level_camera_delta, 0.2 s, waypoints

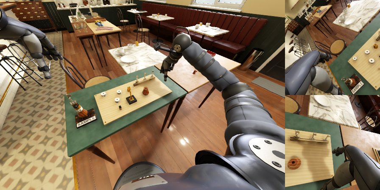R 136 363 500, -10 97 -21, 1 21 98, 96, tips 15 -12 123, 24 105 124, 6 106 125, -10 40 66, -21 39 60. L -292 163 282, 0 100 0, 30 0 -95, 96, tips 15 12 123, 21 -106 124, 4 -106 125, -13 -107 122, -28 -104 102. Base. Camera 1336, 0 74 67, 100 0 0

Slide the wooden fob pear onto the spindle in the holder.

R457503491505504497500t500500500m500500500r500500500l500500500 L500500500 B500500500
